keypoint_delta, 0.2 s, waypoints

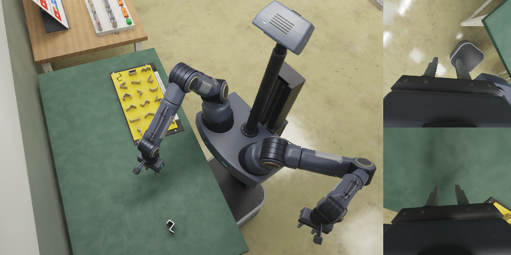R -101 1379 654, 2 100 2, -86 0 51, 39. L 521 1260 367, 0 100 0, -91 0 41, 45. Base. Camera 1457, 5 84 54, 100 -6 0

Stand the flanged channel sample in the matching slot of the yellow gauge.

R522499450497501498498501499 L500500500500500500500500500 B500500500
